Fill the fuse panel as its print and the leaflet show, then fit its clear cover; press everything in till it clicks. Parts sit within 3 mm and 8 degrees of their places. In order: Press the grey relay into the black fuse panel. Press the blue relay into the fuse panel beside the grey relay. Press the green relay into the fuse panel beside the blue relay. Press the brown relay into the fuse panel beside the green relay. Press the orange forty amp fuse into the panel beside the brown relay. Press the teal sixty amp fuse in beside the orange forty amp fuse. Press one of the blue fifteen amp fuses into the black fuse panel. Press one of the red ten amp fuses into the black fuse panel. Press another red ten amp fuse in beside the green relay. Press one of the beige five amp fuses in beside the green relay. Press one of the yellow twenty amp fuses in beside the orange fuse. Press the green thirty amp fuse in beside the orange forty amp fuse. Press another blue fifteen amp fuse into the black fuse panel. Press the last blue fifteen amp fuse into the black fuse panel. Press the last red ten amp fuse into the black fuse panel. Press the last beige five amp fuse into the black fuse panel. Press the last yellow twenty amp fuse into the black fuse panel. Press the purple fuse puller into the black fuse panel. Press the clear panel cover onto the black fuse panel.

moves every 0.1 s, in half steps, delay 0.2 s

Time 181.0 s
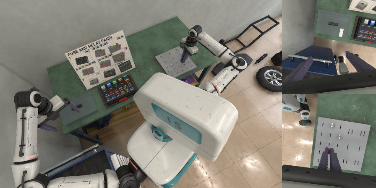C564 R563726421491600496455499590008e619670370 L395680300500600500571500571128e405635229

R406500451
R408500451
R409500450
R406500451e447470536
R406500451e438462538
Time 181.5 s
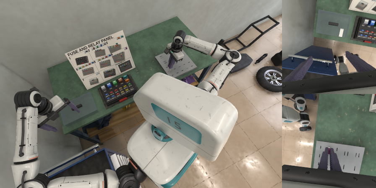C564 R537725408492600496455500590008e609664379 L395680300500600500571500571128e405635229

R408498451e437464535
R408500451
R406500451
R406500451
R408500451
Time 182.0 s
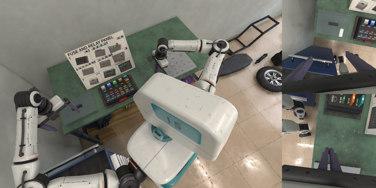C564 R512725394492600496455500589008e590655390 L395680300500600500571500571128e405635229

R408500451e406472515
R406498451
R407498453
R412502453
R422506460
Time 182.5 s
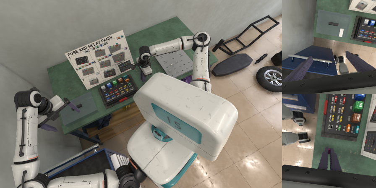C564 R484725380492600496455500589008e563648394 L395680300500600500571500571128e405635229

R440510470
R462510480
hold
hold
R500500500
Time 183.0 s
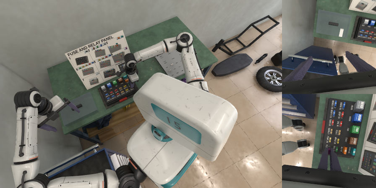C564 R470727373491600496455500589008e548648393 L395680300500600500571500571128e405635229

hold
R500504500
R502512501e498498499
R502520501
R500522500
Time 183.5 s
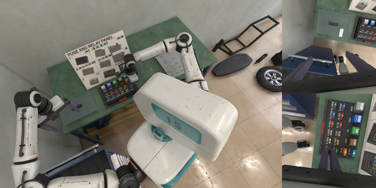C564 R470728373491599496455500589008e548648393 L395680300500600500571500571128e405635229

R500520500
R500516500
R500510500
hold
R499506502
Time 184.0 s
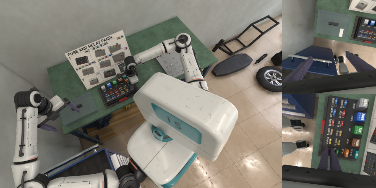C564 R470732373491599496455500589008e548650393 L395680299500600500571500571128e405635229

R499500502
R499498502
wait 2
R499498502500500500514
R499498502500500500513
hold
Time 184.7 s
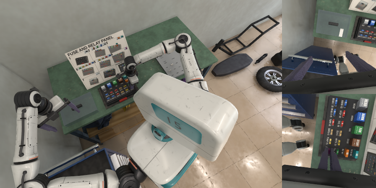C564 R470732373491599495455500589008e548650393 L395680300500600500571500571128e405635229

R500498500
hold
hold
R500484500
R500454500
R508428500 L496510505500492500460
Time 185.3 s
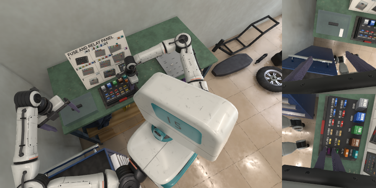C564 R470730373491600495455500589021e548649393 L395680300500600500571500571128e405635229

R522420503 L490530518498476499460
R543428504 L484548533499462498460
R560442508e563478498 L478560546499454496500
R575460508e576488498 L476564553499450498460
R585478509e584502498 L473564556499448498460
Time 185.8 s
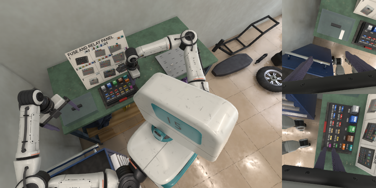C564 R477713374491599496455500589021e559642392 L392687305502600499554500584104e404638235

R591492511 L471560562499450498463
R591500509 L468560564501450498500
R581506508 L468560564501450498500
R565512507 L469560562501450496500
R543512504 L471562562503448497500
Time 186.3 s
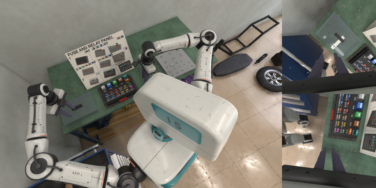C564 R502709376490599496455499589021e583647390 L384706323506600499505501600038e404644253

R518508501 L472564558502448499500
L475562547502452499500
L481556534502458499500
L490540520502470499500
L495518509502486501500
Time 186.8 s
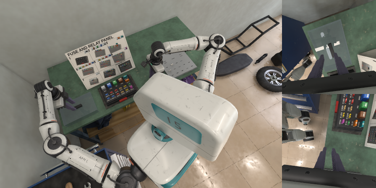C564 R508711376491599496455500589021e588649389 L378723336509600503460501592038e408655268

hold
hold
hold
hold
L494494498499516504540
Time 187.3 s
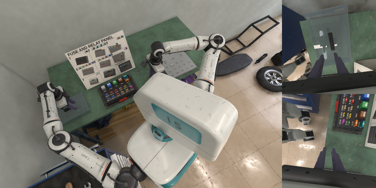C564 R508711376491600496455500589021e588649389 L377725337509599505455500589038e408656269

L487488496498534506540e509490513
L481490494497554510540e510488516
L477494493496570513540
L475496494499580516538
L474498496501584517500
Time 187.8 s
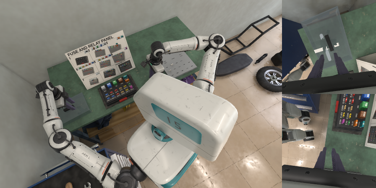C564 R508711376491600496455500589021e588650389 L373723336503600500491500600064e409655271

L473500498503586518500
L475500501507586517500e480492461
L475502499509582513500e482494457
L477504499509574511500
R500500500 L481508501508560509500
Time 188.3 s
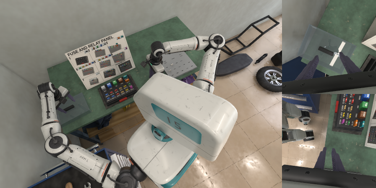C564 R508711376491599496455500589021e588649389 L366723336490599509565500576080e405653262

L485510500507544504500
L492508500504524501500
L496502499502506501500
hold
hold
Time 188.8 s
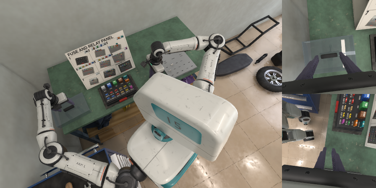C564 R508711376491599496455500589021e588649389 L363725336491598517587500549080e403656257

L499522502
L501542502
L502542501
L500528500
L500514500
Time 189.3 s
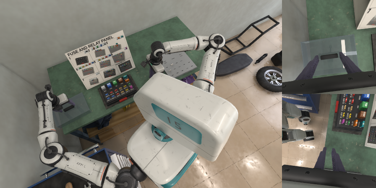C564 R507711376491600496455500589021e588649389 L363731336490598517587500550080e403659257

hold
hold
L500500500500500500460
L500500500500500500460
L500500500500500500460
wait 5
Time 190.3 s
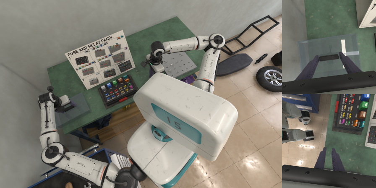C564 R508711376491599496455500589021e588649389 L363733336490598517587500550080e402660257

L500500500500500500460
L500500500500500500490
L500500500500500500490
L500500500500500500490
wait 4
R500488500 L500480500
R500478500 L502456501e502476499
R502494501 L516432509500502500500e506462500
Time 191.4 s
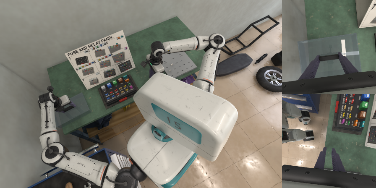C564 R508710376491600495455500589021e588649389 L363732336490598517587500550069e403659257

R502516501 L537424517e508460500
L555432527500502500500e509462505
R500506500 L567448533e510470509
L579462536500502500500e511474514
L584472540e513476519
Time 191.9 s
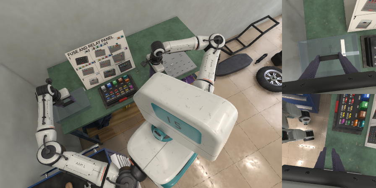C564 R508711377491599496455500589021e588649389 L374715341490598517587500549069e404650258

L584484540500502500500e514482523
L586492540e516486530
L586494540501502498500e517488532
L586496540e519490535
L586498540500502500500e522492538
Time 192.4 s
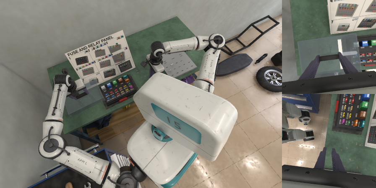C564 R508711376491600496455500589021e588649389 L399711353491598517588500548069e409645265

L586500540500504500500e525492541
L586500540e529492542
L586498540
L586498540500502500500
L586498540
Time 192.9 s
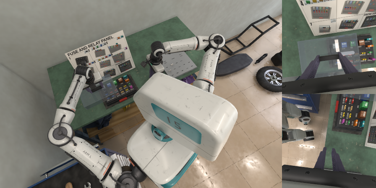C564 R508711376491600496455500589021e588650389 L421711363491598517589500546069e416643277

L584498540502502499500
L578500538502502499500e542494542
L562502529
L546504520
L522504511
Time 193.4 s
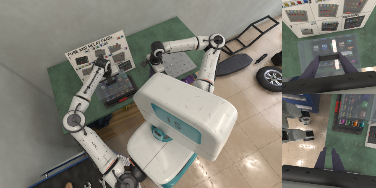C564 R508711377491600496455500589021e588649389 L442711373491598518589500545069e427642288

hold
L500498500
hold
hold
hold
L500516500
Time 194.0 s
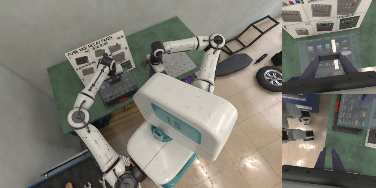C564 R508711377491599496455500589021e588649389 L445712374491598518589500545069e429643290

L499534502
L500540500
L500532500
L498522499
L500516500
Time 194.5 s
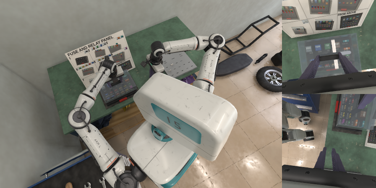C564 R508711377491599496455500589021e588650389 L445719374491598518589500545069e428646291

L500516500
L500518500
L500520500
L500520500e503504505
L500512500
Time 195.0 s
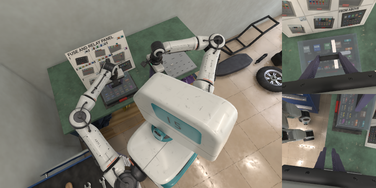C564 R508711377491599496455500589021e588649389 L445725374491598518589500545069e427649291

hold
L500504500500500500500
L502498501
L502496499
hold
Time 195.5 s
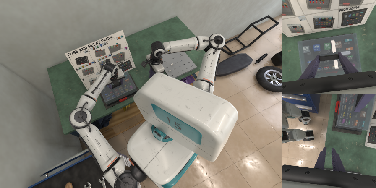C564 R508711376491600496455500589021e588650389 L445725374491598518589500545069e428649291

hold
L502496501500500500514
L502496501500500500511
hold
L501498498
L499498498
L498478499
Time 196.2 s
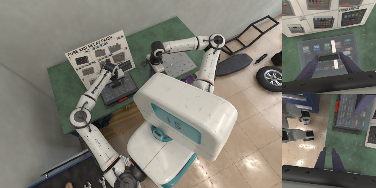C564 R508711376491599496455500589021e588649389 L445724374491598518589500545083e428648291

L500450500
L502426492
L504412480e501450482
L507412462
L512420445
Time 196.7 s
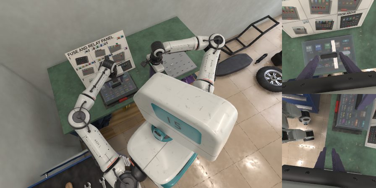C564 R508711377491599496455500589021e588649389 L445712373491598518589500545080e428641289

L516442427
L518464418
L516484425e476474449
L513496441
L508502467
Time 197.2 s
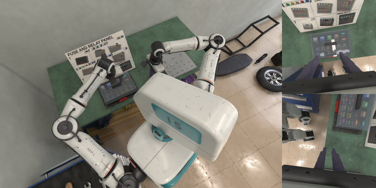C564 R508711376491599495455500589021e588650389 L449696355491598519589500545080e421630274

hold
hold
hold
hold
hold
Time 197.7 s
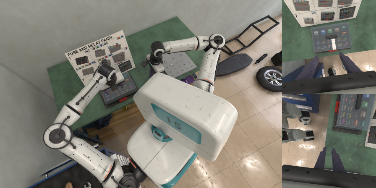C564 R508711377491599496455500589021e588650389 L450696350491598518589500545080e420630272

hold
hold
hold
hold
hold
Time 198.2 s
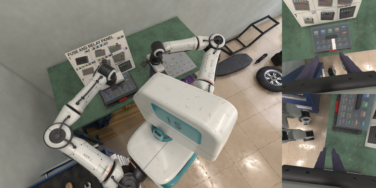C564 R508711376491600496455500589021e588650389 L450696350491598518589500545080e420630272

hold
hold
